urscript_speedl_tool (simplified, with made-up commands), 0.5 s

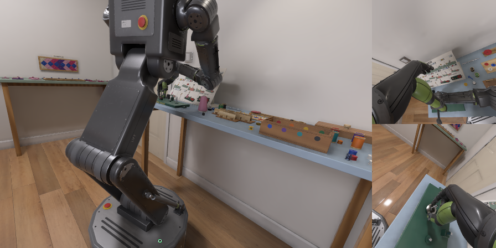R -155 158 1163, -8 99 -8, -72 -1 70, 13, tips 15 26 125, 15 64 126, 6 44 67, -10 41 60, -21 40 54. L 48 -254 1044, 0 100 0, -49 0 -87, 96, tips 15 12 123, 21 -106 124, 4 -106 125, -13 -107 122, -28 -104 102. Base. Camera 1005, 3 28 96, 100 -9 0

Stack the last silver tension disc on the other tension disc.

right: speedl(in_tool([0.000, 0.000, 0.000, 0.00, 0.00, 0.00]), a=5)
right: rq_move(192)
right: set_thumb([0.000, -0.028, 0.001])
right: set_index([-0.001, 0.032, 0.002])
right: set_middle([0.000, 0.000, 0.000])
right: set_ring([0.000, 0.000, 0.002])
right: set_little([0.000, 0.000, 0.002])
left: speedl(in_tool([0.000, 0.000, 0.000, 0.00, 0.00, 0.00]), a=5)
left: rq_move(0)
left: set_thumb([0.000, 0.000, 0.000])
left: set_index([0.000, 0.000, 0.000])
left: set_middle([0.000, 0.000, 0.000])
left: set_ring([0.000, 0.000, 0.000])
left: set_little([0.000, 0.000, 0.000])
set_base([0.000, 0.000, 0.000])
